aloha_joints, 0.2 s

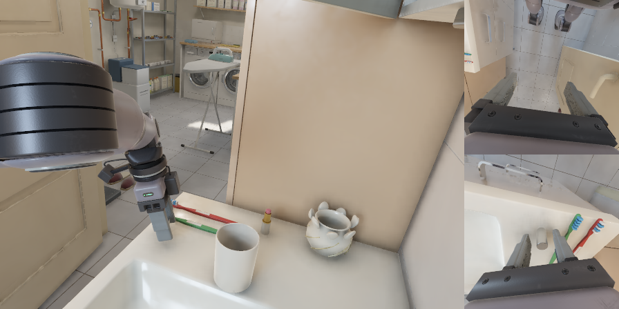R joints -17 108 -1 116 -97 68 -81, 361 -479 25, 10 -22 -97, 92 40 0, 44. L joints 140 0 -97 72 140 -99 73, 340 -35 339, 0 0 -100, 0 100 0, 94. Torso joints 381. Camera -85 -742 427, 87 27 -41, 34 -94 10
[2.439, -0.001, -1.697, 1.256, 2.435, -1.730, 1.273, 1.00, -0.290, 1.877, -0.023, 2.026, -1.697, 1.180, -1.411, 0.47, 0.381]

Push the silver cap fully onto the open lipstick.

[2.439, -0.001, -1.697, 1.256, 2.435, -1.730, 1.273, 1.00, -0.283, 1.873, -0.027, 2.025, -1.696, 1.180, -1.415, 0.05, 0.381]
